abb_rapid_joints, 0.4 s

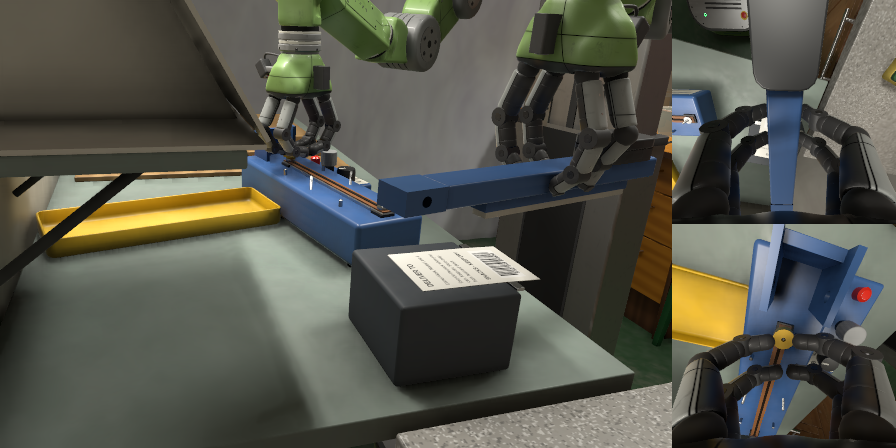R joints -21 11 35 69 119 152 -57, 518 -19 78, -1 3 -100, -96 -27 0, 16, tips 18 -16 130, 18 16 129, -18 10 128, -18 -9 128. L joints 26 -7 82 39 117 151 1, 482 396 160, 0 0 -100, 1 100 0, 29, tips 19 22 146, 18 -23 146, -18 -23 146, -18 22 146. Torso joints 819. Base. Camera 926 731 292, -50 -79 -35, -85 52 5
T_ROB_R: MoveAbsJ [-21.2,10.9,34.6,68.9,118.7,151.6,-57.1], vmax, fine, tool0;
T_ROB_R: g_MoveTo 16.3;
T_ROB_R: Set_thumb [18.5,-16.1,129.9];
T_ROB_R: Set_index [18.4,16.2,129.3];
T_ROB_R: Set_middle [-18.4,9.7,128.2];
T_ROB_R: Set_ring [-18.4,-9.3,128.2];
T_ROB_L: MoveAbsJ [26.3,-6.8,82.3,38.6,117.4,151.1,0.6], vmax, fine, tool0;
T_ROB_L: g_MoveTo 28.9;
T_ROB_L: Set_thumb [19.0,22.2,145.8];
T_ROB_L: Set_index [18.4,-22.6,145.6];
T_ROB_L: Set_middle [-18.4,-22.6,145.6];
T_ROB_L: Set_ring [-18.4,22.3,145.8];
Set_torso [819.0];
Set_base [0.0,0.0,0.0];

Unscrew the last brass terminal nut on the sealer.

T_ROB_R: MoveAbsJ [-21.1,12.6,30.7,71.6,119.2,151.2,-43.9], vmax, fine, tool0;
T_ROB_R: g_MoveTo 22.4;
T_ROB_R: Set_thumb [18.5,-18.8,129.9];
T_ROB_R: Set_index [18.4,18.8,129.3];
T_ROB_R: Set_middle [-18.4,13.6,128.2];
T_ROB_R: Set_ring [-18.4,-13.2,128.3];
T_ROB_L: MoveAbsJ [26.2,-6.7,82.5,38.5,117.3,151.2,0.5], vmax, fine, tool0;
T_ROB_L: g_MoveTo 14.2;
T_ROB_L: Set_thumb [19.0,-10.7,128.8];
T_ROB_L: Set_index [17.4,22.5,118.6];
T_ROB_L: Set_middle [-19.4,23.3,117.6];
T_ROB_L: Set_ring [-19.4,-23.7,116.9];
